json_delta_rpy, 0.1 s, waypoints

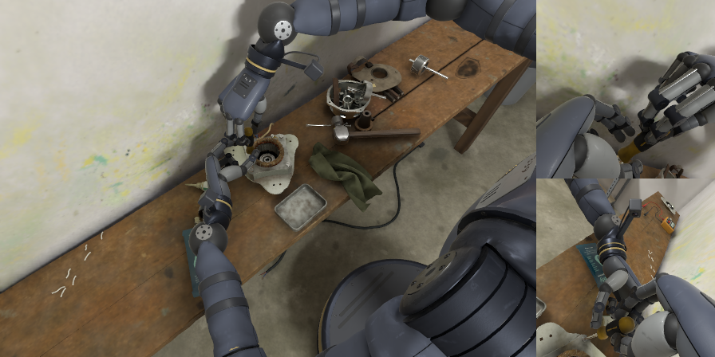R 535 135 194, 3 -1 -100, -9 100 -1, 15, tips 15 31 124, 24 61 125, 6 61 125, -10 43 56, -22 42 51. L 537 142 149, 6 -100 -7, -100 -5 -3, 29, tips 15 -25 124, 24 -68 125, 6 -69 125, -10 -40 66, -22 -39 60. Base. Camera 137 405 783, 41 -33 -85, -66 -75 -3

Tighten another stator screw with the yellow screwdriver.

{"right": {"position": {"x": -2.6, "y": -1.0, "z": -1.2}, "rotation": {"roll": 1.1, "pitch": 0.1, "yaw": -18.5}, "grip": 0.00, "thumb": {"thumb_x": 1.0, "thumb_y": 11.0, "thumb_z": -3.2}, "index": {"index_x": -0.9, "index_y": -4.6, "index_z": -1.2}, "middle": {"middle_x": -0.1, "middle_y": -5.7, "middle_z": -1.9}, "ring": {"ring_x": -0.1, "ring_y": 0.2, "ring_z": -0.1}, "little": {"little_x": 1.1, "little_y": -1.6, "little_z": 1.6}}, "left": {"position": {"x": 0.1, "y": 0.8, "z": -0.2}, "thumb": {"thumb_x": 0.3, "thumb_y": -0.6, "thumb_z": 0.1}, "index": {"index_x": -0.1, "index_y": 0.2, "index_z": -0.1}, "middle": {"middle_x": 0.0, "middle_y": -0.1, "middle_z": 0.0}, "ring": {"ring_x": -0.1, "ring_y": 0.1, "ring_z": -0.2}, "little": {"little_x": 0.2, "little_y": 0.0, "little_z": 0.0}}, "base": {"forward": 0.0, "left": 0.1, "turn_left": 0.1}}
